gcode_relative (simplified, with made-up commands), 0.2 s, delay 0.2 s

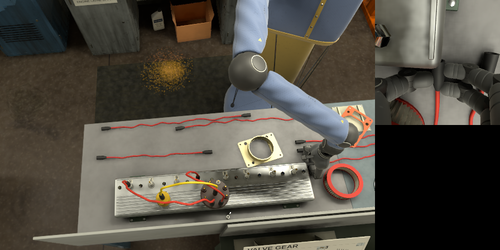R 642 257 0, -1 0 -100, -90 -43 1, 9, tips 0 -16 157, 15 16 158, -15 14 158. Base. Camera 1197 -87 1350, -38 -17 -91, -35 94 -3

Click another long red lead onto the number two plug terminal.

G91 G1 X0.1 Y-0.6 Z5.6 A0.0 B0.0 C0.0 S0.0
